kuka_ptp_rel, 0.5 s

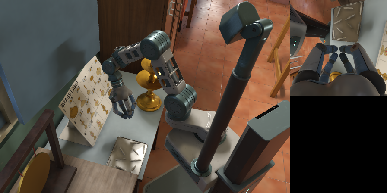R joints -42 21 29 112 -24 69 45, 370 259 160, -53 -5 -84, 85 -7 -53, 15, tips 0 -17 157, 16 0 157, 0 17 157, -16 0 157. Torso joints 572. Base. Camera -376 748 1217, 55 -43 -72, -56 -83 7

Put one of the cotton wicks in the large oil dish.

PTP_REL {A1 3.13, A2 -10.06, A3 17.05, A4 3.29, A5 -4.59, A6 -13.17, A7 -35.58}
GRIP(15.2)
